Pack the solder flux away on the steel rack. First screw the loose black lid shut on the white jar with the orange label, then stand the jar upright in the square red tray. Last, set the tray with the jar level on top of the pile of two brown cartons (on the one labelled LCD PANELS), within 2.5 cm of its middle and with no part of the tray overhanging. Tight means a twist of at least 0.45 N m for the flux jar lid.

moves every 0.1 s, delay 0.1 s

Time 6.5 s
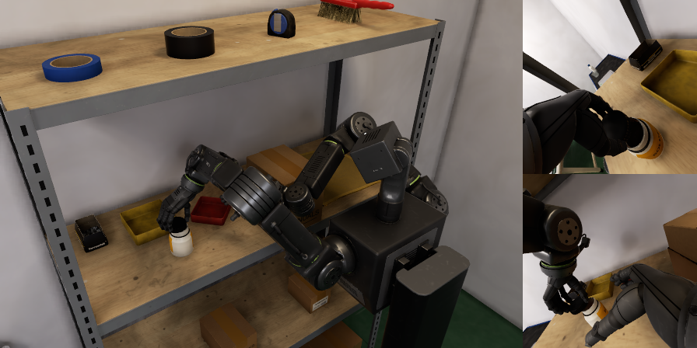C532 R475673490412534468466500594081t513490603i518589604m503590605r489590602l476588586e568637534 L439683487500600500587500549048t513489605i518429605m503429605r490436602l477434592e494622431

hold
hold
hold
hold
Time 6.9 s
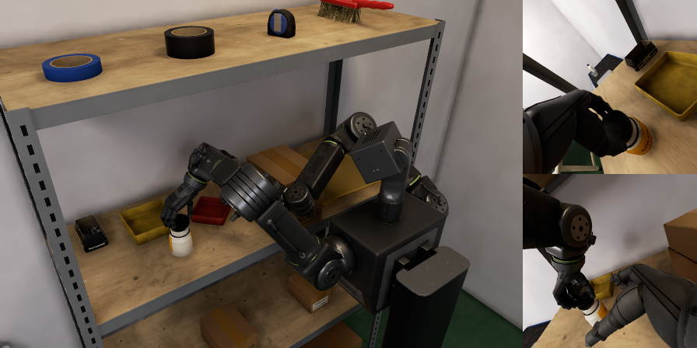C532 R475673489412534468466500594081t513490603i518589604m503590605r489590602l476588586e568637534 L440683490500600500587500550048t513489605i518429605m503429605r490435602l477434592e492623434

L501501500
L501503500
L501505500
L501506500
L501507500
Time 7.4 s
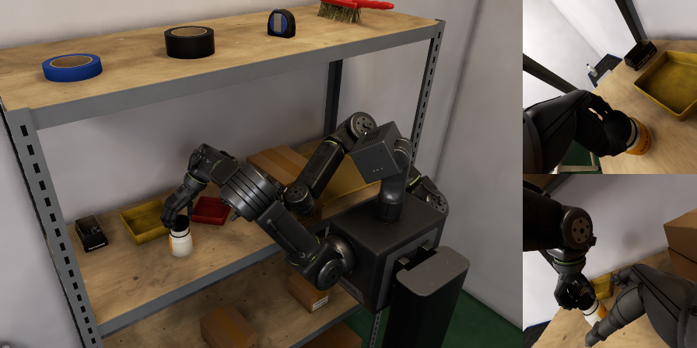C532 R475673489412534468466500594081t513490603i518589604m503590605r489590602l476588586e568637534 L440685490500600501587500550048t513489605i518429605m503429605r490435602l477434592e492623434

L502507500
L502507500
L502507500
L502508500
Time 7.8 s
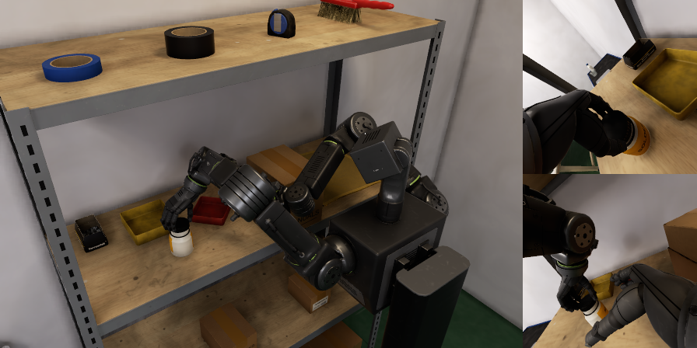C532 R475673489412534468466500594081t513490603i518589604m503590605r489590602l476588586e568637534 L439687490500600500587500550048t513489605i518429605m503429605r490436602l477434592e491623434

L502508500
L501506500
hold
L502501499
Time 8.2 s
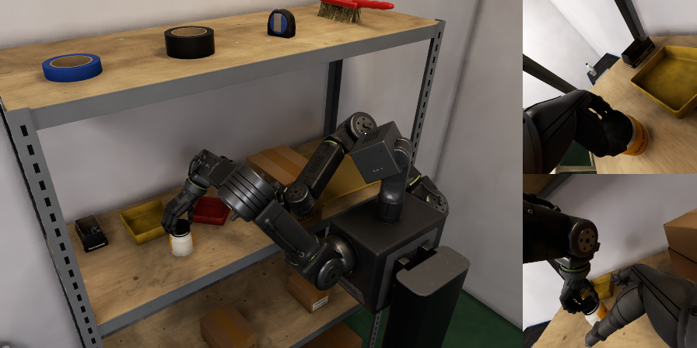C532 R475673489412534468466500594081t513490603i518589604m503590605r489590602l476588586e568637534 L439689490500600501587500550048t513489605i518430605m503429605r490435602l477434592e491624435

hold
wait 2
L502503499499501500500
L502505499
L502506499499506500500
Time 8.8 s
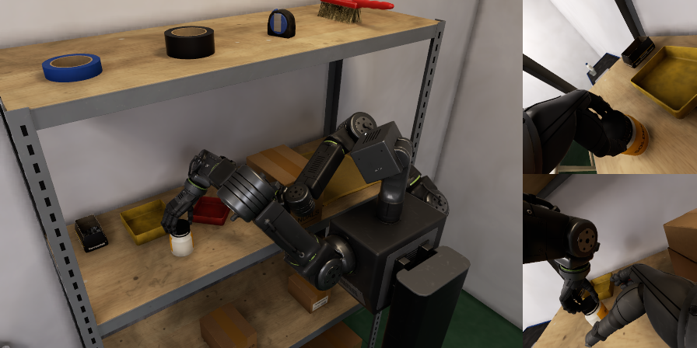C532 R475673489412534468466500594081t513490603i518589604m503590605r489590602l476588586e568637534 L440689490500600501587500549048t513489605i518429605m503429605r490435602l477434592e490624434

L502505499500512500500
L502505499500526500500
L502505498500544500500
L502505498499560500500
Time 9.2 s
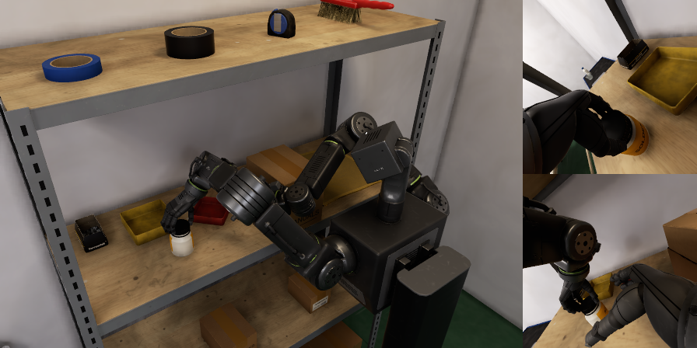C532 R475673489412534468466500594081t513490603i518589604m503590605r489590602l476588586e568637534 L440689490500600501592500540048t513489605i518429605m503429605r490435602l477434592e490625431

L502505498499570500500
L502506498500574501500
L501506498500576501500
L501506499500577501500
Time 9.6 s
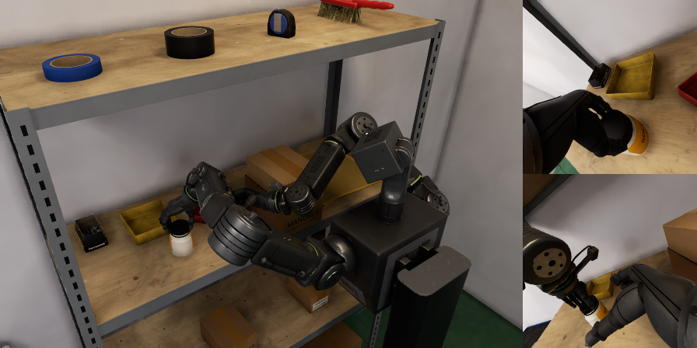C532 R475673489412534468466500594081t513490603i518589604m503590605r489590602l476588586e568637534 L440689489501600500597499476048t514489605i518429605m503429605r490436602l477434592e486637411

L501505500500577501500
L500505501500577501500t499466490m501512498
L500506501501577501500
L499506500501577501500
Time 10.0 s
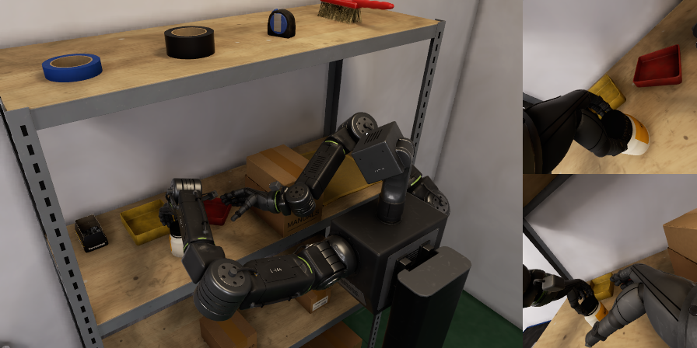C532 R475673489412534468466500594081t513490603i518589604m503590605r489590602l476588586e568637534 L440689489501600499551499414048t514489605i518430605m503429605r490436602l477434592e477661401

L499506500501575500500
L499506500501562500500
L500505502501541500500t503465489i499519497m500511498
hold
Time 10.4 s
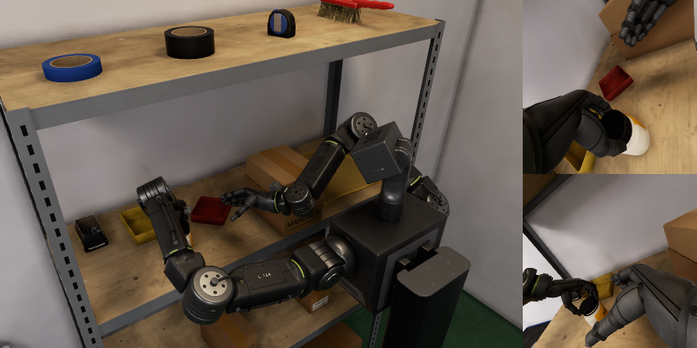C532 R475673489412534468466500594081t513490603i518589604m503590605r489590602l476588586e568637534 L440690488500600499476499403048t513490604i518430605m503429605r490436602l477434592e470667408

L500505501
hold
hold
Lt500466490i499520497
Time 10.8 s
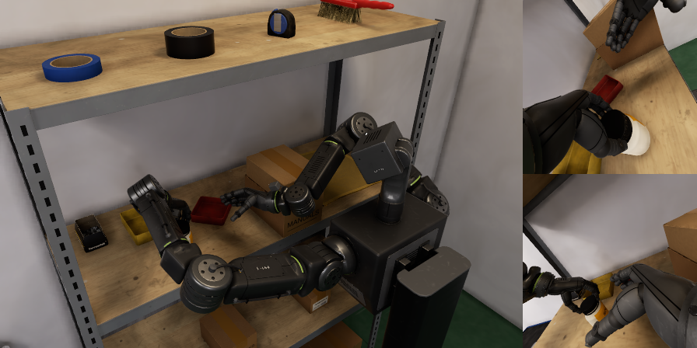C532 R475673489412534468466500594081t513490603i518589604m503590605r489590602l476588586e568637534 L439690489499600500459500409048t515489604i518429605m503429605r490436602l477434592e469664411

L501501501500497500500e501500498
L501493500500490499500e506493494
L503483500500481500500e512485489
L506473498500473500500e520475484
